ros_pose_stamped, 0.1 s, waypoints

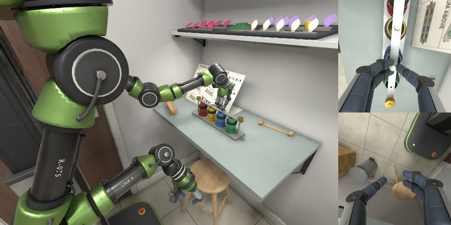R 272 -271 860, 10 -3 -99, -47 88 -8, 34, tips 0 -26 146, 12 25 146, -12 25 147. L 725 -27 1000, 4 4 -100, 100 -1 4, 1, tips 0 10 145, 12 -9 146, -12 -7 146. Base. Camera 51 -568 1484, 43 74 -52, 84 -54 -8
right_pose: {position: {x: 0.2721, y: -0.2715, z: 0.8597}, orientation: {x: -0.245, y: 0.968, z: -0.028, w: 0.045}}
right_gripper: {position: 0.0340}
right_thumb: {thumb_x: 0.0000, thumb_y: -0.0258, thumb_z: 0.1457}
right_index: {index_x: 0.0115, index_y: 0.0255, index_z: 0.1465}
right_middle: {middle_x: -0.0115, middle_y: 0.0251, middle_z: 0.1470}
left_pose: {position: {x: 0.7253, y: -0.0266, z: 1.0001}, orientation: {x: 0.709, y: 0.705, z: 0.031, w: 0.000}}
left_gripper: {position: 0.0014}
left_thumb: {thumb_x: 0.0000, thumb_y: 0.0101, thumb_z: 0.1446}
left_index: {index_x: 0.0115, index_y: -0.0095, index_z: 0.1455}
left_middle: {middle_x: -0.0115, middle_y: -0.0073, middle_z: 0.1462}
base: {forward: 0.0000, left: 0.0000, turn_left: 0.000}

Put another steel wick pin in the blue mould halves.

right_pose: {position: {x: 0.2724, y: -0.2713, z: 0.8596}, orientation: {x: -0.247, y: 0.968, z: -0.028, w: 0.044}}
right_gripper: {position: 0.0347}
right_thumb: {thumb_x: 0.0000, thumb_y: -0.0261, thumb_z: 0.1447}
right_index: {index_x: 0.0115, index_y: 0.0256, index_z: 0.1464}
right_middle: {middle_x: -0.0115, middle_y: 0.0252, middle_z: 0.1470}
left_pose: {position: {x: 0.7258, y: -0.0262, z: 0.9985}, orientation: {x: 0.709, y: 0.705, z: 0.031, w: 0.000}}
left_gripper: {position: 0.0000}
left_thumb: {thumb_x: 0.0000, thumb_y: 0.0032, thumb_z: 0.1418}
left_index: {index_x: 0.0115, index_y: -0.0036, index_z: 0.1437}
left_middle: {middle_x: -0.0115, middle_y: -0.0037, middle_z: 0.1452}
base: {forward: -0.0001, left: 0.0000, turn_left: 0.000}
